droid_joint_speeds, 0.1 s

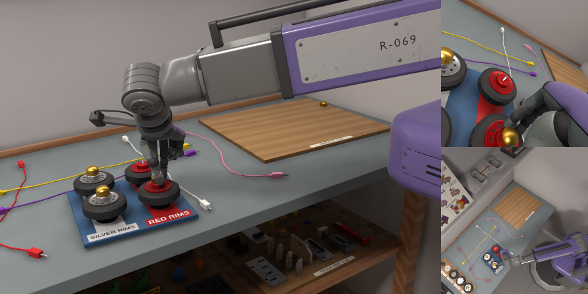R joints -47 78 89 -37 -77 93, 525 356 77, 0 1 -100, 79 -61 -1, 15, tips 8 32 121, 24 62 122, 6 62 122, -8 29 64, -17 31 56. Torso joints 714. Base. Camera -196 693 447, 77 -52 -37, -57 -82 -3

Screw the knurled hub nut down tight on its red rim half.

[0.04, 0.06, 0.204, 0.37, -1.09, 1.48, 1.00, 0.010, -0.005, -0.001, 0.000, -0.010, 0.000, 0.000, 0.000, 0.000, 0.000, 0.000, 0.000, 0.000, 0.000, 0.000, 0.000, 0.000, 0.000, 0.00]
